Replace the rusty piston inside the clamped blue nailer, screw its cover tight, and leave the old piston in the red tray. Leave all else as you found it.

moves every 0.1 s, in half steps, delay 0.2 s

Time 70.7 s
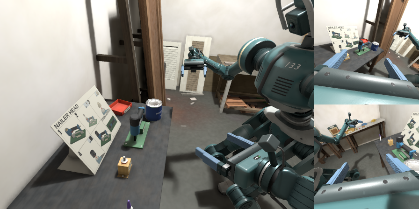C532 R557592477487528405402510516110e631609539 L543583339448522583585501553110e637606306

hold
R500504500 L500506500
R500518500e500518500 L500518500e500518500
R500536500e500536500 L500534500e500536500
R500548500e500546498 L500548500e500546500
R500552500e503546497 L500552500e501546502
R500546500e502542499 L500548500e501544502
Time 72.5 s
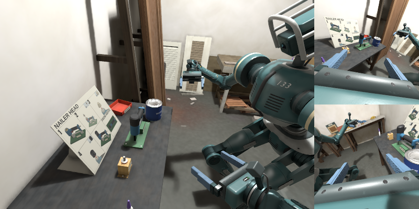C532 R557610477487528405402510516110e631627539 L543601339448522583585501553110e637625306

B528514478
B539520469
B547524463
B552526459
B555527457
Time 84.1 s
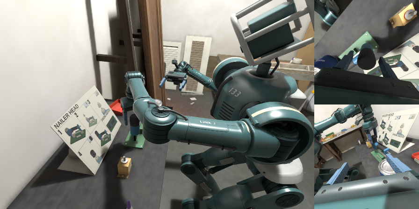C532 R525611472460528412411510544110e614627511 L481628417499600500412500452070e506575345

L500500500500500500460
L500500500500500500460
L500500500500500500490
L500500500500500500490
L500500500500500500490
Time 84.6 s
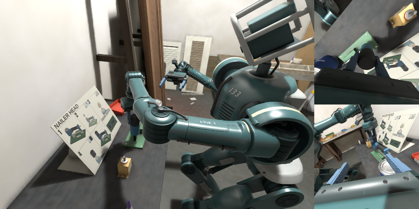C532 R525611472460528412411510544110e614627511 L481628417499600500412500452044e506575345

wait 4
L500498500500486500500
L500498500500470500500
L500498500500446500500
L500498500500426500500
L500498500500408500500
L500498500500394498500
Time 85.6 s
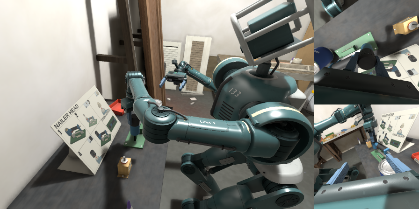C532 R525611472460528412411510544110e614627511 L481628417499600500430500429044e506575345

L500498500500390498500
L500498500500388498500
L500498500500388498500
L500498500502388499500
L500498500502388499500
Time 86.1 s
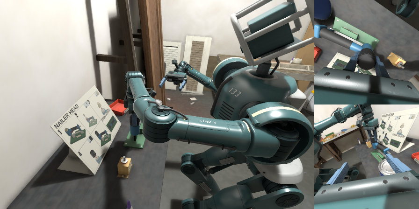C532 R525611472460528412411510544110e614627511 L481628417499600500521500402044e506575346

L500498500502390499500
L498498500502388500500e500488498
L498498500502388500500
L498498500502388500500
L498498500502388500500
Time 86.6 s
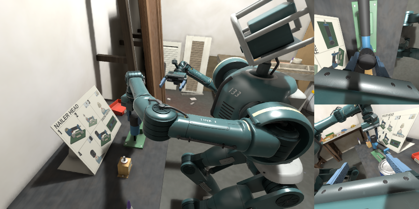C532 R525611472460528412411510544110e614627511 L481628417499600499595500468044e506573346

L498498500502388500500
L498498500502388500500
L498498500502388500500
L498498500502390500500
L498498500502388500500
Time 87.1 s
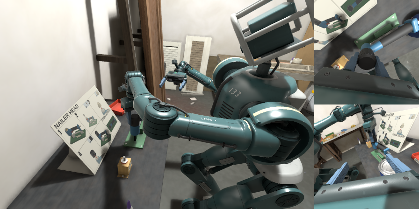C532 R525611472460528412411510544110e614627511 L481628417500600499575500566044e506572346

L498498500502388500500
L498498500502388500500
L498498500502388500500
L498498500501388502500
L498498500500388500500
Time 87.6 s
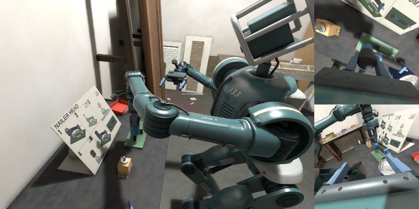C532 R525611472460528412411510544110e614627511 L481628417500600500481500598044e507571346

L498498500500388500500
L498498500500388502500
L498498500500388500500
L498498500500396500500
L498498500500434500500
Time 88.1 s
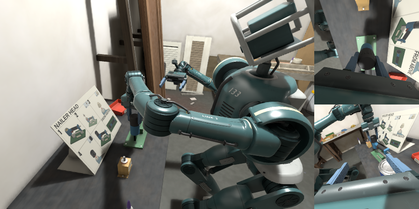C532 R525611472460528412411510544110e614627511 L481628417500600500406500533044e507569346

hold
hold
hold
L500500500500500500500
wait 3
L500500500500500500514
hold
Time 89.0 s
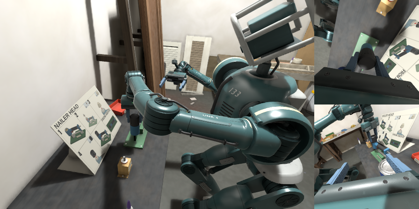C532 R525611472460528412411510544110e614627511 L481628417500600500400500494044e507568346

hold
L500500500500502500500
L500500500500518500500
L500500500500560500500
L500500498500596500500
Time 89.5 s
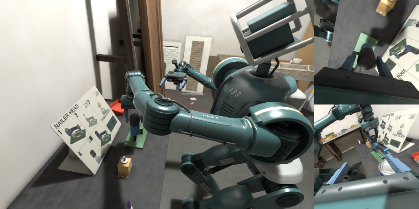C532 R525611472460528412411510544110e614627511 L481628417500600500400500496058e507568346

L500500498500608502500
L500500500500612502500
L500500500500614500500
L500500500500612500500
L500500500500612500500
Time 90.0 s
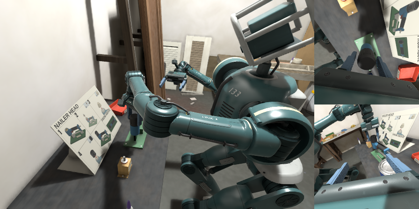C532 R525611472460528412411510544110e614627511 L481628417499600500435499576058e507570346

L500500500500612502500
L500500500500612502500
L500500500500614500500
L500500500500612500500
L500500500500612500500
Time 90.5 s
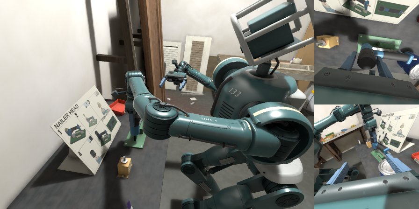C532 R525611472460528412411510544110e614627511 L481628417499600500533500595058e506572345

L500500500500612500500
L500500502500612500500
L500500500500610502500
L500500500500612502500
L500500500500612500500
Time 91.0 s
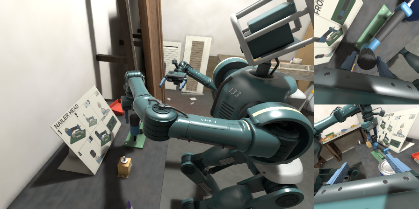C532 R525611472460528412411510544110e614627511 L481628417500600500598500519058e506573346

L500500500500612500500
L500500500500610500500
L500500500500612500500
L500500500500612500500
L500500500500610502500
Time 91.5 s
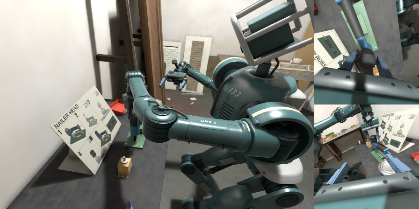C532 R525611472460528412411510544110e614627511 L481628417500600500566501425058e506574345

L500500500500612502500
L500500500500612500500
L500500500500612500500
L500500500500610500500
L500500500500612502500
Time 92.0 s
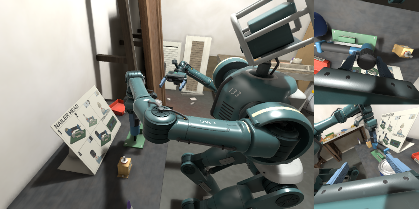C532 R525611472460528412411510544110e614627511 L481628417500600501468500405058e506575345

L500500500500594502500
L500500500500550500500
hold
L500500500500502500500
hold
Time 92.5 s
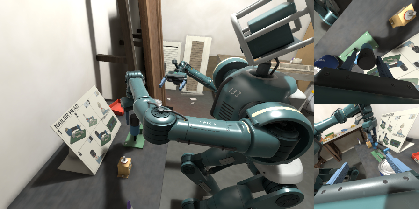C532 R525611472460528412411510544110e614627511 L481628417499600501412500452058e506575345

hold
L500500500500500500460
L500500500500500500460
L500500500500500500460
hold
L500500500500498500460
L500500500500498500460
L500500500500500500490
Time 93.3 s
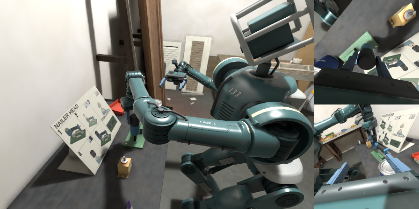C532 R525611472460528412411510544110e614627511 L481628417499600501412500452048e506575345

L500500500500500500490
L500498500500484500490
L500496500500440500500
L500494500500404500500
L500494500500392498500
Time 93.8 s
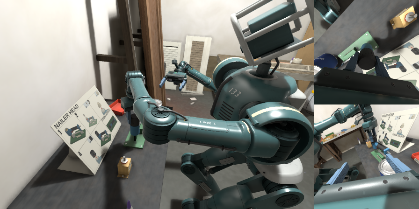C532 R525611472460528412411510544110e614627511 L481628417499600501418500443045e506575345

L500494500500388498500
L500494500500388498500
L500494500500388498500
L500494500500388498500
L500494500502388499500e500488500
